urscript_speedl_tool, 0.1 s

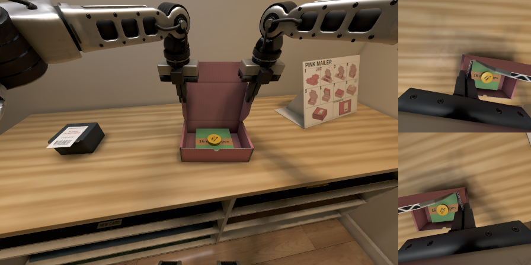R 175 206 429, -2 98 17, 100 0 8, 2. L -56 207 430, 2 99 17, 100 0 -9, 2. Base. Head 0 40. Camera 402, 0 65 76, 100 0 0

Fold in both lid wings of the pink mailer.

speedl(in_tool([0.008, -0.027, 0.001, -0.12, -0.01, 0.63]), a=5) # right
rq_move(255) # right
speedl(in_tool([0.008, 0.029, 0.001, 0.12, -0.10, -0.60]), a=5) # left
rq_move(255) # left
set_base([0.000, 0.000, 0.00])
set_head([0.00, 0.00])
